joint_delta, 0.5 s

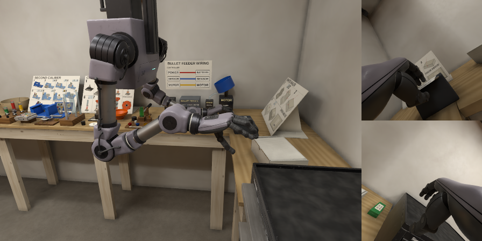R joints -14 2 137 0 -40 0, 475 -276 238, 72 -2 -70, 70 3 72, 73, tips 15 3 125, 24 90 126, 5 90 125, -15 91 121, -36 87 110. L joints -29 32 96 -120 -28 153, 423 372 76, 80 14 -59, -58 -10 -81, 26, tips 15 -27 124, 22 -68 125, 5 -67 125, -13 -67 121, -32 -67 110. Torso joints 633. Base. Camera 442 -911 535, -22 91 -35, 97 23 -2

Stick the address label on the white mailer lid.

R500500500500500500499t500500500i500500500m500500500r500500500l500504499 L500500500500500500488t500494500i499507500m500507500r500504500l501507500 B500500500
